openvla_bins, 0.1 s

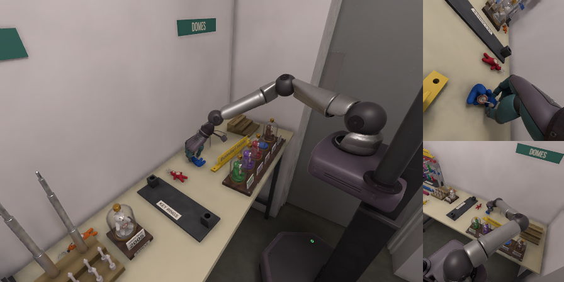R -90 88 1033, -17 71 68, -75 35 -56, 11, tips 15 28 125, 15 65 126, 6 44 74, -10 40 66, -21 39 60. Base. Camera 1499, 0 -84 -54

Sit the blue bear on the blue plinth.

129 126 126 128 128 128 23 128 128 128 128 128 128 128 128 128 128 128 128 128 128 128 128 128 128
